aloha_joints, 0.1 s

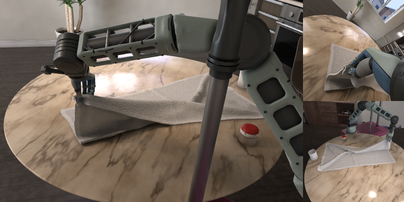R joints -85 37 24 73 -54 69 90, 238 697 899, 0 0 -100, 85 53 0, 1, tips 12 29 105, 18 43 106, 4 42 107, -11 38 102, -23 40 92. Camera -310 122 1337, 75 43 -50, 52 -85 5
[-1.480, 0.642, 0.411, 1.278, -0.937, 1.198, 1.571, 0.02, 0.012, 0.029, 0.105, 0.018, 0.043, 0.106, 0.004, 0.042, 0.107, -0.011, 0.038, 0.102, -0.023, 0.040, 0.092]

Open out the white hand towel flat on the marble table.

[-1.476, 0.565, 0.461, 1.395, -0.937, 1.192, 1.604, 0.00, 0.017, 0.065, 0.085, 0.015, 0.023, 0.095, 0.004, 0.029, 0.099, -0.011, 0.038, 0.102, -0.023, 0.040, 0.092]
